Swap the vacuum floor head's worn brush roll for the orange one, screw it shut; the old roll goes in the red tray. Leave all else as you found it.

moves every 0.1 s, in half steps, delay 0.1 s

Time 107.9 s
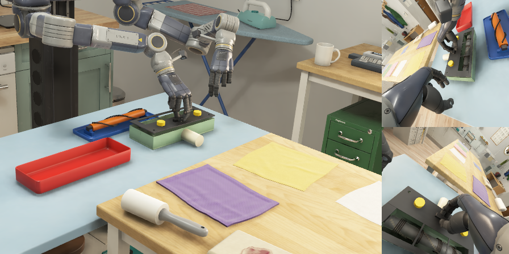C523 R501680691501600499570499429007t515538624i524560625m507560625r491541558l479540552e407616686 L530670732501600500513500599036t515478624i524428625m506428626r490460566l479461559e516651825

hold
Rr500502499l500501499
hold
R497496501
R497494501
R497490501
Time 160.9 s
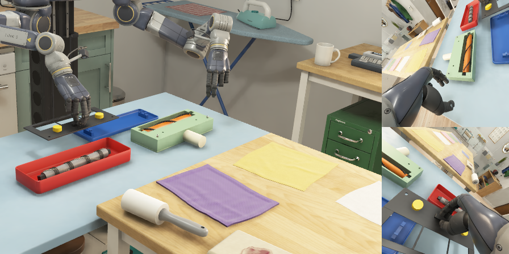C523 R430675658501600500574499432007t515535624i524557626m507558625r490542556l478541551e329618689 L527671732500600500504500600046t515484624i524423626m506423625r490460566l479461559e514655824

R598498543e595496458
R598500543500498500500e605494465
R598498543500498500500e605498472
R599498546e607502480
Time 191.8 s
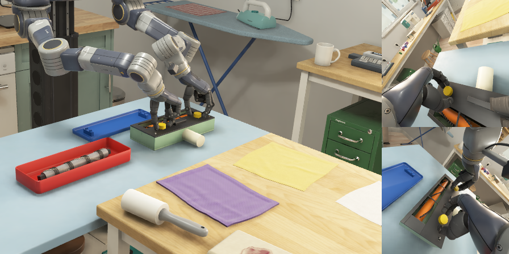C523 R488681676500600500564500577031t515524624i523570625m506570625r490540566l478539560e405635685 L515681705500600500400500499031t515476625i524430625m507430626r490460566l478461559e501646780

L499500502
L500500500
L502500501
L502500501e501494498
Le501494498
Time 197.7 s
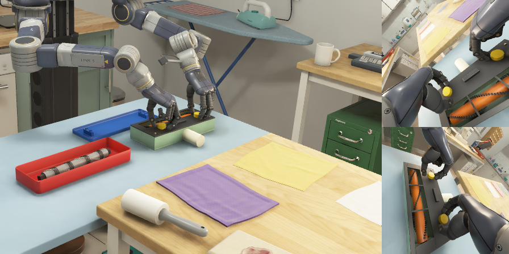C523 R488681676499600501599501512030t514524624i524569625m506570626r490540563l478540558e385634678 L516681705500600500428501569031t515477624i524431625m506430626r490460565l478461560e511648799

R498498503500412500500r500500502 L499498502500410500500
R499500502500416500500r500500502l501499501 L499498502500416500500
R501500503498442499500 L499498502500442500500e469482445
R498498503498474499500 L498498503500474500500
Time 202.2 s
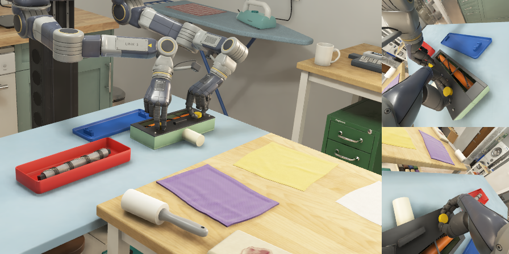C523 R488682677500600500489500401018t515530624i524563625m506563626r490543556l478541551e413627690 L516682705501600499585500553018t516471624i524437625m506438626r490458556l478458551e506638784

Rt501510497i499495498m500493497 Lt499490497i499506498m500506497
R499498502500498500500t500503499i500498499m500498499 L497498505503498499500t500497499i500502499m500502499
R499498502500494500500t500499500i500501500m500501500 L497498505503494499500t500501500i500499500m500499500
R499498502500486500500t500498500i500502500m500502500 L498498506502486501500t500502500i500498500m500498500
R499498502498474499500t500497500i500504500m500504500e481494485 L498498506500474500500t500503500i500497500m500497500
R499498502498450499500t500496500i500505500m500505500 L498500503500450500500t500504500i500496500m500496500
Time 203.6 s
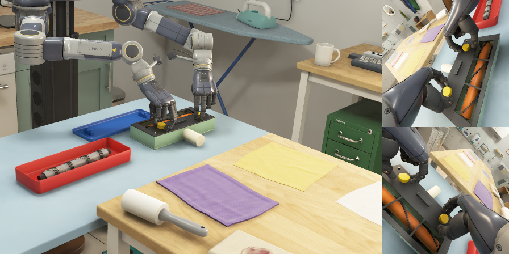C523 R488682677500600500589500454031t515524624i524570625m506570626r490541564l478540558e386627678 L516682706500600500480500598031t515476624i523430625m506430625r490459564l478460557e514648807

R498500499500422500500r500500502 L499498502500422500500l501500502
R499500502501422498500e517536506 L500500500500422500500r500501501
R499500502500418500500 L498498499498418499500r500501501e480486438
R499498502498414499500 L499498502498412499500
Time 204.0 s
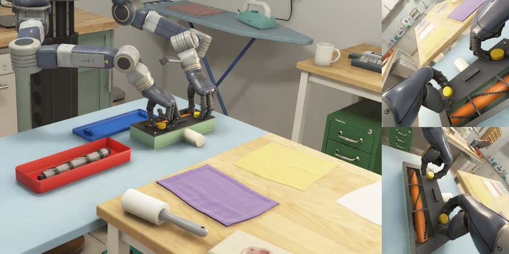C523 R488682677500600501599500510031t515524624i524570625m506570626r490541566l478539559e385635678 L516682706500600500429500570031t515476624i523430625m506430625r490459566l479461559e512647800

R498498503498412499500 L499498502500412500500
R498500503498414499500 L499500502500416500500e459486422
R499498502500436500500 L496500502500436500500
R499498502500470500500 L498498503500468500500
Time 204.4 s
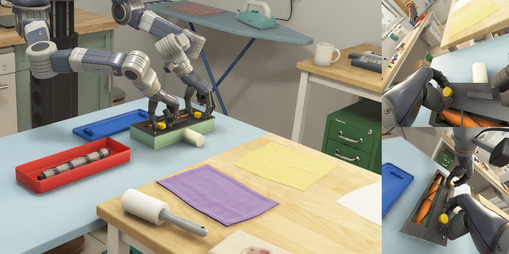C523 R488682677500600500574500568031t515524624i524570625m506570626r490541566l478539559e399637683 L516682705501600500401501513031t515476624i523430625m506430625r490460566l479461560e505644785

hold
hold
hold
hold
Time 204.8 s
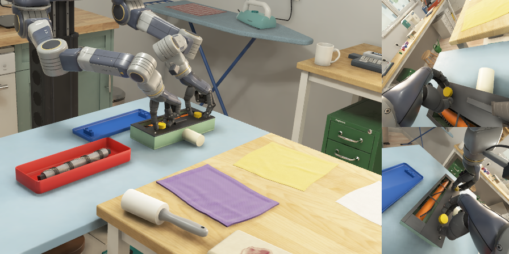C523 R488682677500600500564500577031t515524624i524570625m506570626r490541566l478539559e404636685 L516682705501600500400501499031t515476624i523430625m506430625r490460566l479461560e503644782

Rt500504500i500497500m500495500 L499500502500502500500t500496500i500504500m500504500
R500500504500502500500t500505500i500496500 Lt500495500
Ri500496500m500494500 L498500503500502500500i500505500m500505500
R498498503500504500500t500504500i500496500m500494500 L499500502500504500500t500496500i500505500m500505500
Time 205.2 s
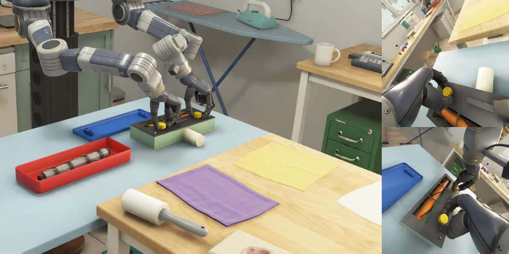C523 R488682677500600500565500576025t515527624i524567625m506566626r490541566l478539559e404636685 L516682705501600500400501500024t515473624i523434625m506433625r490460566l479461560e503644782

Rt500499500i500496500m500494500 L499500502500504500500t500496500i500505500m500505500
R498498503498504499500i500496500m500499499 L499498502500504500500t500501500i500501500m500502500
R498498503498508499500i500496500m500500499 L499500502500508500500t500495498i500502499m500501499r500500499
R497500501500516500500i500496500 L498500503500516500500t500489497i499504498m500503498r500500497l500500497
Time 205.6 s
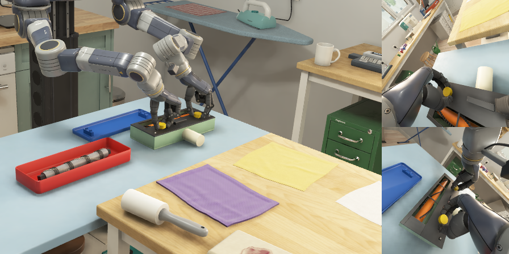C523 R488682677500600500567500574022t514526625i524563625m506563626r490541566l478539559e403636684 L516682705501600500400501503022t515473625i524436626m506436626r490460566l479461560e504644782

R497500501500538500500t501503500i500499500m500498500e463504484 L498498503500538500500t501484496i499506498m500505498
R496498502500560500500t501508499i499498499m500496499r500500498l501500499 L499498502500560500500t500486496r500500497l501500497
R496498502500576500500t501510498i499497498m500495498r500500497l501500497 L501498503500576500500i499507498m500506498r500500497l501499498e533506564
R499500502500584500500t501510497i499495498m500493497 L501498503500584500500r500500497l501499498
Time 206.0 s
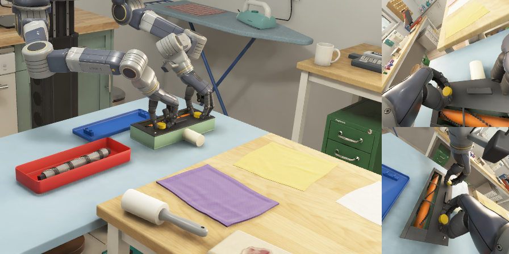C523 R488682677500600500588500548020t515528624i524562625m506564626r490541565l479539559e394637681 L516682705501600500407500537019t516470624i523436625m506436625r490460563l479461556e507645789

R499500502500584500500t501510497i499494498m500492497r500500497e459472486 L501498503500584500500r500500497l500500498
R498498503501580498500t501511497m499491497r500500497l501501498 L501498503500580500500r500500497l500500498
R498498503500578500500t502512497l501501498 L500498504499576502500e513504544
R498498503500578500500i499494498m499491496r500500497l500501498e512468500 L500498504499576502500r500499497l500499498e511496535
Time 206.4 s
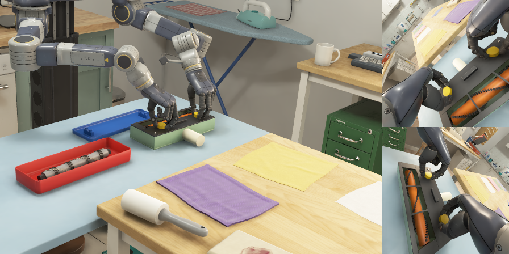C523 R488682677500600500599500489019t514529624i524562625m506564626r490541562l479540555e384632678 L516682706501600501445500584019t516470624i524436625m506436625r490460559l479460554e513648803

R497498505500578500500l500500498 L500498504500578500500
R497498505500580500500t501512497r500501497l500500498 L500498504500582500500e502498504
R498498503499586502500 L501498503500586500500r500499499l500499498
R500498504499590502500r500501498l500501498e577482525 L501498503502588501500
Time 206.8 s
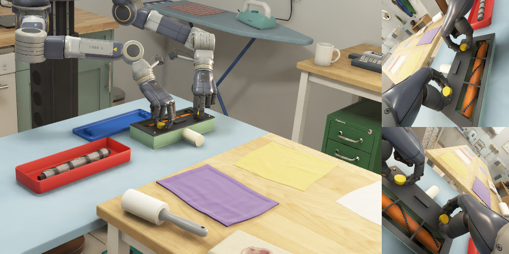C523 R488682677500600501576500435018t515529624i524562625m506563625r490541559l479540553e388626678 L516682706501600500502500600019t516470624i524436625m506436625r490459557l478459552e515647808

R500498504500594500500 L501498503501592503500
R500498504500594500500r499501498 L500498504501596503500t500488497i499508498r499498499
R498498506499588502500e585502545 L500498504500590500500
R498498506501576503500 L500498504500576500500
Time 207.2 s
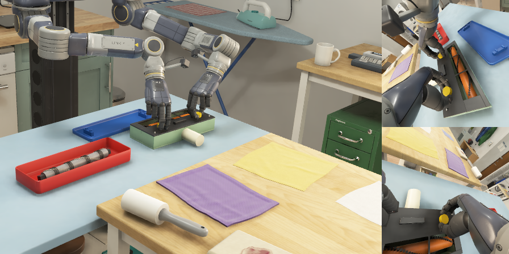C523 R488682677501600500518500402018t514529624i524561625m506563625r490542557l479541551e404624684 L516682706500600500565500576019t516470624i524436625m506436625r490458556l478458551e512645797

R497498508501548503500 L498498503500546500500
L497498505500518500500
L497498505
R498498506500500500500
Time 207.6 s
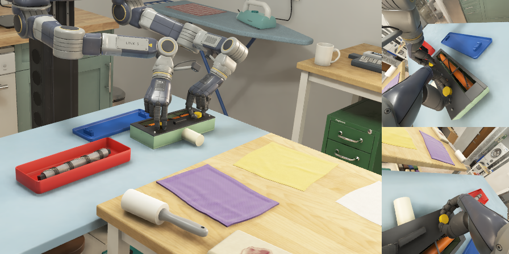C523 R488682678500600500489500401018t514529624i524561625m506563625r490542556l478541551e413624690 L517682706500600499584500554019t515470624i524436625m506436625r490457556l478458550e507639786

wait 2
R498498506502498501500t501509498i499495499m500492497l500501500 L498498503500498500500t500490497i499506498m500505498
R500498504502494501500t500504499i500498500m500497499l500501500 L498498503500494500500t500496499i500502499m500502499
R500498504500486500500t500499500i500501500m500501500l500499500 L498498503500486500500t500501500i500499500m500499500
R497498505500472500500t500498500i500502500m500502500l500499500 L498498503500474500500t500502500i500498500m500498500
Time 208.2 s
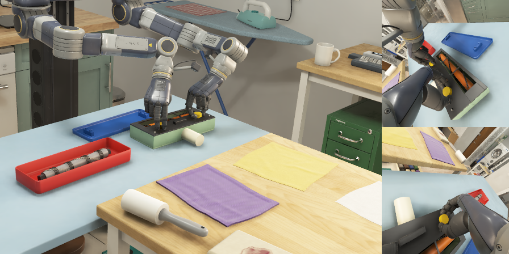C523 R488682678500600500491500400019t514529624i524562625m506564625r490542556l478542551e413624690 L516682706500600500583500556019t515470624i524436625m506436625r490457556l478458550e507639786

R498498503500450500500t500497500i500503500m500503500e459494474 L498498503500450500500t500503500i500497500m500497500e523524553
R499498502500428500500t500496500i500504500m500504500 L498500503500428500500t501504500i500496500m500496500
R497500501500416500500e428498464 L498500503500416500500i500496500m500497500
R497500501502412501500r500499502l501500501 L497498501500410500500
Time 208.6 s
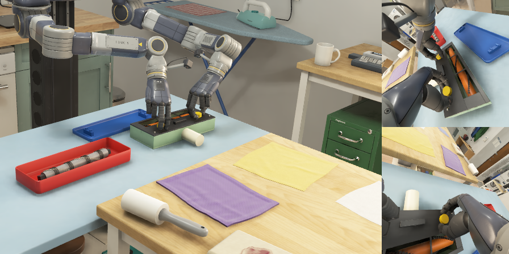C523 R488682678500600500526500404025t514526624i524565625m506567626r490542556l478541551e404624684 L517682706501600500558499582026t515473624i524433625m507432625r490457556l478458550e512644798

R496498500501410498500i500502500m500501500r501497503l501498503e427514473 L496498500498410499500t500501500
R496500500501412498500r500499506l501499505 L496498500497410501500r500501501l500501501e506504525
R497500501501416498500i499502500e450510485 L496498500499414502500r500501502
R498498499501420498500r500499503l500500502 L498498499499418502500r500502506l501502505
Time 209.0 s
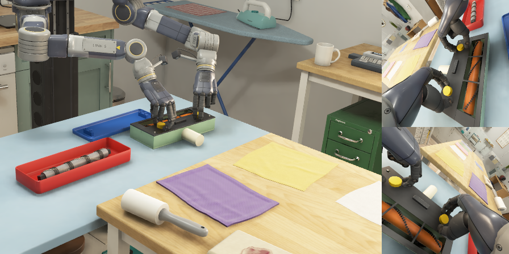C523 R488682678500600500580500441030t515524624i524568625m506569626r490540559l478539554e389625678 L516682706501600500495500600030t515475624i524430625m507431625r490457556l478458551e515647808

R498498499500422500500m501501500r500500502l500500502 L498498499500420500500t500501500l501502504
R498500499500422500500r500500502 L497500501500422500500r500501503l500500504
R498500499498422499500r500500502 L499498502498422499500r500500502l500500504
R497500501498418499500r500500502l501500502e531534510 L500498500500418500500r500500502e482488439
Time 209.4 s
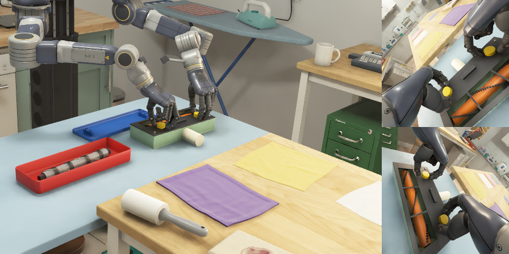C523 R488682678499600500600501496031t515524624i523570625m506570625r490540563l478539557e384631677 L516682706500600500439500579031t515476624i524430625m507431625r490459561l478461555e514646804

R498500503500414500500r500500502 L500498500500414500500l501501503
R499498502500412500500 L499498502500412500500r500500502
R498498503500414500500l500500501 L499500502500414500500r500500502e459486422
R498498503499436497500 L496500502500436500500r500500502
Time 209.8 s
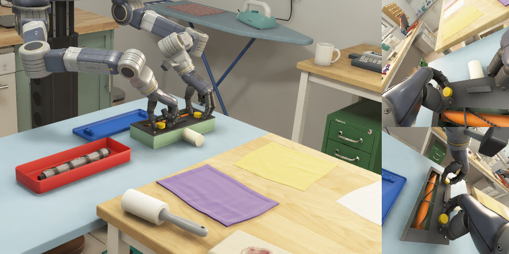C523 R487682678500600500583500555031t515524624i523570625m507570625r490540566l479539559e394637681 L516682706500600500404500528031t515476624i524430625m507431625r490459564l479461559e508644790

R498498503499470497500 L496498502501470498500
hold
R499498502499500502500 L499498502500500500500
hold
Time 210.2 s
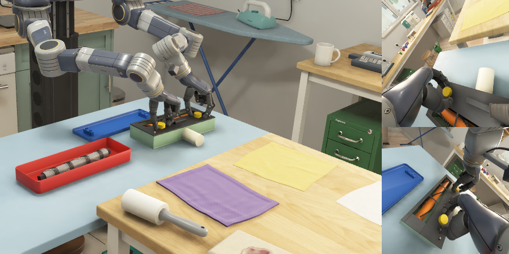C523 R487682678501600501564499577031t515524624i523570625m507570625r490540566l478539559e402636684 L516682706501600500400501499031t515476624i524430625m507431625r490459565l479461559e504642782

R499500502
Rt500504500i500496500m500495500 Lt500496500i500505500m500505500
L500498504500502500500
R497498501498502499500t500504500i500495500m500495500 L500498504t500496500m500505500
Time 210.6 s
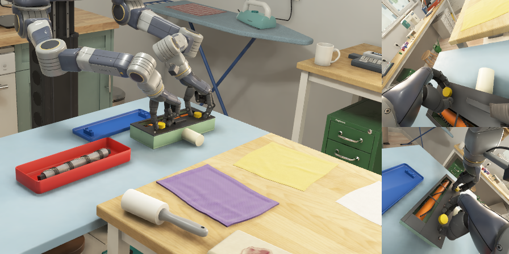C523 R488682678500600501564499577029t515525624i523569625m507569625r490540566l478539559e403636684 L516682706501600500400501499030t515476624i524431625m507431625r490459566l479461559e504642782

R497498501498504499500t500504500i500495500m500495500 L501500503500504500500t500496500i500505500m500505500
R499500502500504500500i500495500m500495500 Lt499501500i500505500m500505500
R498500503500504500500t500499500i500499500m500499500 L499498502500504500500m499500500
R498500503500506500500t501505499i500498499m499497498 L498498503500506500500t500497499i499501499m500501499
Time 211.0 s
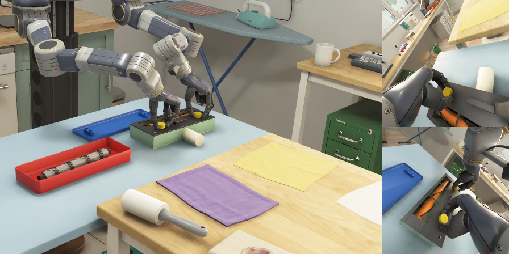C523 R487682678500600500566500576021t515528624i524564626m507564626r490540566l478539559e402636684 L516682706501600500400501502021t516473625i524437625m507437626r490459566l479461559e504642783

R497500501500510500500t501511497i499496498m499496497r500500497l500500497 L496500502500510500500t500490498i499502499m500503498r500500499l500500499
R497498501500524500500t502515496i499494498m499494497l501500497e476498489 L498500503500526500500t501485496i499505498m500507497r500500497l501500497
R498498503500546500500r500500497 L499498502500550500500t500489498i499505499m500505498
R499498502500564500500t502509498i499496499m500496499r500500497l501501498 L501498503500570500500r500500497
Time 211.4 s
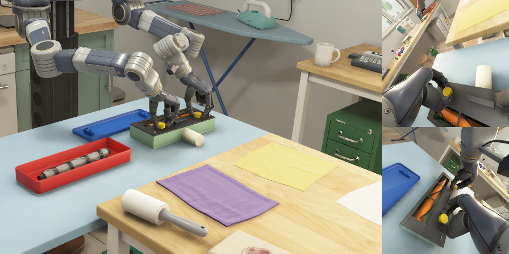C523 R487682678500600500573500569019t514529624i524563625m506563625r490540564l478539557e398636682 L516682706501600500401501512020t516472624i524437625m506437625r490460564l479461558e506643785

R499498502500578500500l501501498e441492481 L501498503500584500500t500491498r500500497l501500497e533508571
R501498503500584500500i499495499r500500497l500500498 L501500503500590500500t500490497i499506498m500505498
R501498503500582500500t501508498r500500497l500500498 L500500504500588500500t500489497m500506498r500500497
R501498503501578498500t501510497m500495498l500500498 L500500504499584502500t499487497i499507498r500499497l500500498e514508552
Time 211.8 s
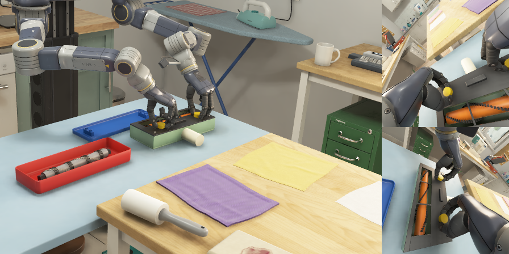C523 R487682678500600500598500521019t515529624i524563625m506563625r490540561l479540555e386634678 L516682706501600500425500566019t516471624i524437625m506438625r490460561l479461555e513645800

R500500504501578498500t501509498m500496499r500501497l500501498e501478498 L501500503501584503500t499487497i499508498m499507498e513494539
R500500504500578500500l500501498e518518505 L500498504502584501500r500499498l500499498
R501498503502580501500t502510498e534536510 L500500504500586500500r500499498
R501498503502582501500t503511497i499495498m500495498r500501499l500501499 L501500503499586502500t499489496i498509497
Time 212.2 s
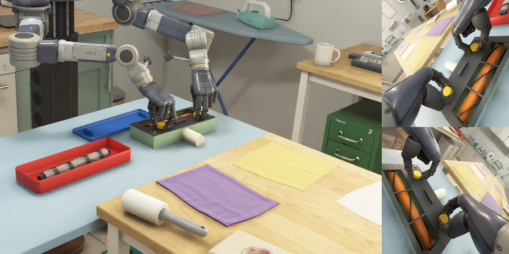C523 R487682678500600500593500464019t513529624i523563625m506563625r490541558l478541552e384631678 L516682706501600501478499598019t517470624i524436626m506437626r490459558l479461553e515645808

R501500503500582500500t503513496i499494498m500494497l500501499 L500500504501586503500
R501500503500588500500t503514496m500494498r500501499 L500500504502584501500t498489496r499499499l500499499
R499500502499592502500r499501499e584492532 L500498504500576500500
R499500502501586503500t504513496 L498498503499546502500
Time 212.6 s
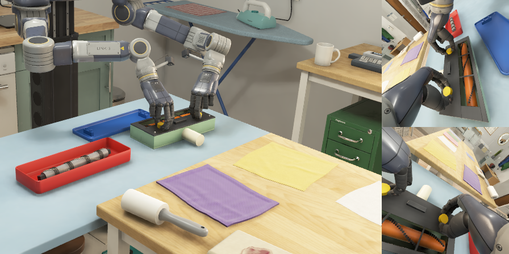C523 R488682678501600500555500416018t513529624i523562625m506563625r490542556l478542551e396633681 L517682706501600500541499591018t517470624i523436625m505438625r490458557l479460552e513646802

R499498502501574503500r500501499e567486536
R496498502500546500500 L498498503502504501500
Lt496488497i500508498l500499500
Rt505511497i499496499m500495498
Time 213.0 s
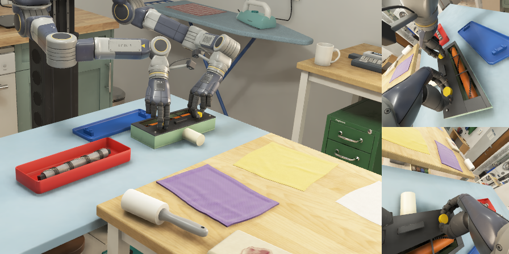C523 R488682678501600500507500400018t513529624i524562625m506563625r490543556l478542551e409630687 L517682706500600500559500581018t517471624i523436625m505438625r490458556l478459551e512644798

Rt505513497i499495499m500494498 L496498502
R497498501
Rt505514496i499494498
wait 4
L496498502
hold
Lt496488496r500499500
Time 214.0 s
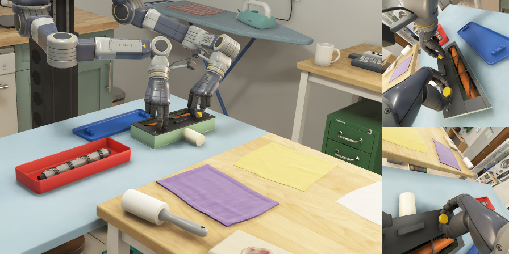C523 R488682678500600500506500400018t513529624i524562625m506563625r490543555l478542551e409630687 L517682706500600500559500581018t516471624i524437625m505438625r490457556l478458551e512644798

hold
Rt506514496
R497498501500502500500 L496498502501502498500
R497498501500510500500 L496498502501510498500
R497498501500520500500 L498498503500520500500
R499498502500528500500 L499496502500526500500
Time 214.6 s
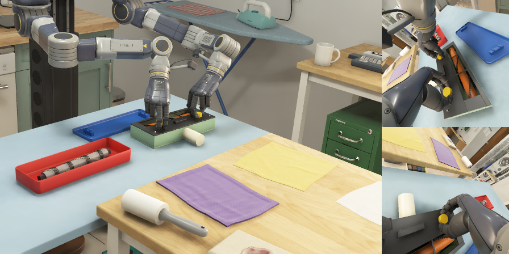C523 R488682678500600500501500400018t513529624i524562625m507563625r490543555l478542551e410630687 L516682706500600500563499578018t516471624i524438625m505438625r490457556l478458551e512643797

R499498502500530500500 L499496502500528500500
R497498501500520500500t508514496 L496496502500520500500
hold
hold
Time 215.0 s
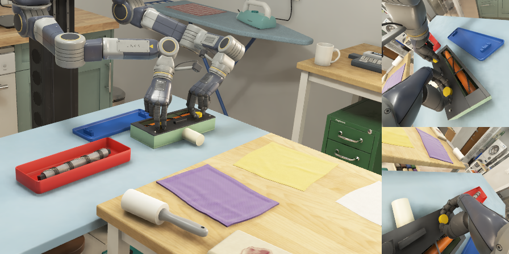C523 R488682678500600500485500401018t512529624i524561625m507563625r490543555l478542551e414631691 L517682706500600500574500567018t516471624i524437625m505439625r490457556l478458551e510641791

Lt495488497m501506497
Rt510515496
hold
hold
R500498500500508500500 L498498503500508500500
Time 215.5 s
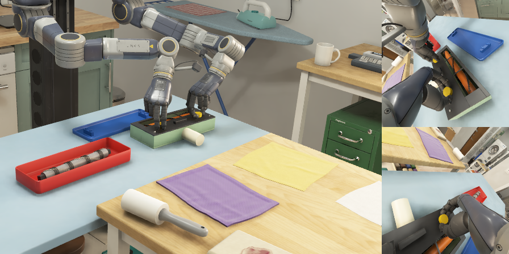C523 R488682678500600500485500401018t512529624i524561625m507563625r490543555l478542551e414631691 L516682706500600500574500567018t516471624i524437625m506439625r490457556l478458551e510641791

R500498500500516500500 L498498503500516500500
R498498499500524500500 L496498502500522500500
R497498501500526500500e526494519 L497498501500526500500
R497498501500518500500 L496498502500518500500
